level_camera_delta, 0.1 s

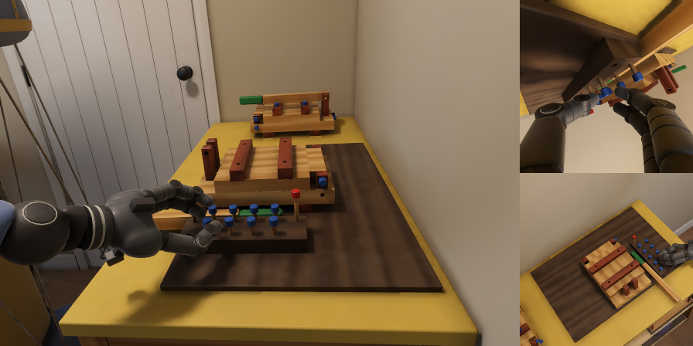R -120 310 530, 65 37 67, -49 -47 73, 24, tips 0 -24 177, 15 23 178, -15 23 178. Base. Camera 394, -3 40 92, 100 8 0

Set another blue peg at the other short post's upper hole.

R500504500500500500499t500500500i500500499m500500499 B500500500
